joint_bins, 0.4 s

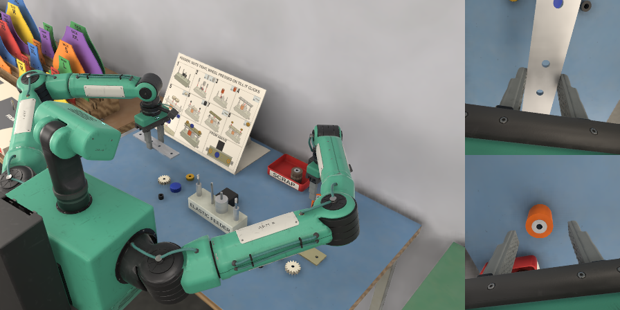R joints 106 44 -108 77 -78 86 -50, 696 -346 930, 1 0 -100, -99 17 -1, 64. L joints 110 45 -96 109 106 -93 -35, 531 192 1004, 0 0 -100, -99 17 0, 39. Torso joints 525. Base. Camera -426 -755 1924, 67 44 -59, 55 -83 0

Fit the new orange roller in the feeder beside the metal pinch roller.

122 126 127 125 126 123 127 148 128 128 128 128 128 128 128 77 128 128 128 128
